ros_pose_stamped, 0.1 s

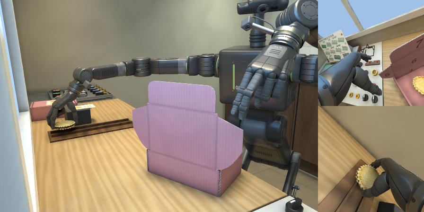R 588 -610 893, 0 0 -100, 97 -26 0, 83, tips 15 1 125, 24 99 126, 6 97 125, -10 41 60, -22 40 54. L 599 187 1083, 7 -20 -98, -100 -2 -7, 96, tips 15 12 123, 24 -106 124, 7 -106 126, -10 -40 67, -22 -39 60. Base. Camera 1127 376 1223, -74 -62 -24, -64 77 -3
right_pose: {position: {x: 0.5875, y: -0.6097, z: 0.8933}, orientation: {x: 0.793, y: 0.609, z: -0.001, w: 0.000}}
right_gripper: {position: 0.0825}
right_thumb: {thumb_x: 0.0153, thumb_y: 0.0005, thumb_z: 0.1248}
right_index: {index_x: 0.0240, index_y: 0.0988, index_z: 0.1260}
right_middle: {middle_x: 0.0062, middle_y: 0.0974, middle_z: 0.1254}
right_ring: {ring_x: -0.0096, ring_y: 0.0413, ring_z: 0.0596}
right_little: {little_x: -0.0216, little_y: 0.0404, little_z: 0.0539}
left_pose: {position: {x: 0.5993, y: 0.1867, z: 1.0832}, orientation: {x: 0.709, y: -0.697, z: 0.096, w: 0.048}}
left_gripper: {position: 0.0960}
left_thumb: {thumb_x: 0.0148, thumb_y: 0.0119, thumb_z: 0.1229}
left_index: {index_x: 0.0241, index_y: -0.1055, index_z: 0.1244}
left_middle: {middle_x: 0.0065, middle_y: -0.1064, middle_z: 0.1257}
left_ring: {ring_x: -0.0099, ring_y: -0.0405, ring_z: 0.0666}
left_little: {little_x: -0.0215, little_y: -0.0388, little_z: 0.0598}
base: {forward: 0.0000, left: 0.0000, turn_left: 0.000}

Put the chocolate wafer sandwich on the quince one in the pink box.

right_pose: {position: {x: 0.5865, y: -0.6098, z: 0.9171}, orientation: {x: 0.793, y: 0.609, z: -0.001, w: 0.000}}
right_gripper: {position: 0.0680}
right_thumb: {thumb_x: 0.0151, thumb_y: 0.0043, thumb_z: 0.1257}
right_index: {index_x: 0.0239, index_y: 0.0974, index_z: 0.1265}
right_middle: {middle_x: 0.0063, middle_y: 0.0944, middle_z: 0.1256}
right_ring: {ring_x: -0.0097, ring_y: 0.0413, ring_z: 0.0597}
right_little: {little_x: -0.0213, little_y: 0.0404, little_z: 0.0541}
left_pose: {position: {x: 0.5992, y: 0.1870, z: 1.0833}, orientation: {x: 0.709, y: -0.697, z: 0.097, w: 0.049}}
left_gripper: {position: 0.0957}
left_thumb: {thumb_x: 0.0148, thumb_y: 0.0122, thumb_z: 0.1235}
left_index: {index_x: 0.0238, index_y: -0.1054, index_z: 0.1247}
left_middle: {middle_x: 0.0061, middle_y: -0.1062, middle_z: 0.1259}
left_ring: {ring_x: -0.0099, ring_y: -0.0405, ring_z: 0.0664}
left_little: {little_x: -0.0212, little_y: -0.0384, little_z: 0.0604}
base: {forward: 0.0000, left: 0.0002, turn_left: 0.000}
